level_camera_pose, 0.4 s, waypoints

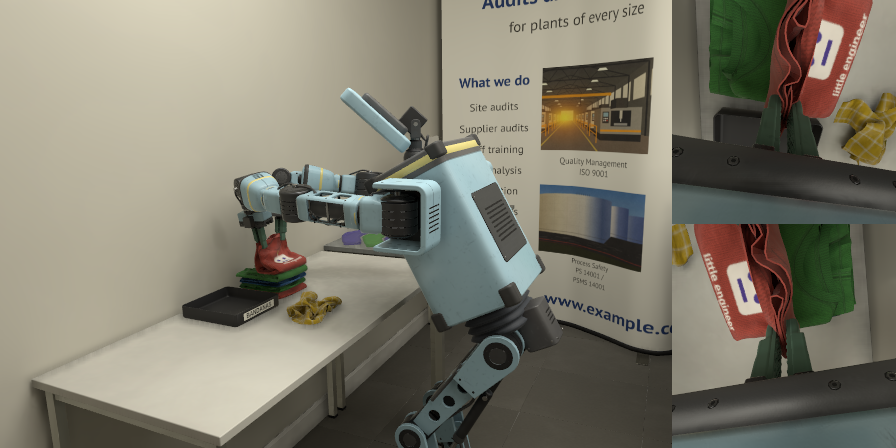R -215 436 2021, -5 98 -18, -85 5 53, 7. L -270 440 1929, 15 98 11, 84 -7 -54, 8. Base. Camera 616, -1 19 98, 100 4 0
R446609755495598482415505553007 L433610732515598511584493446008 B500500500

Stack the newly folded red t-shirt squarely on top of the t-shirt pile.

R442616758488598486416498554006 L429617735510598515584500445007
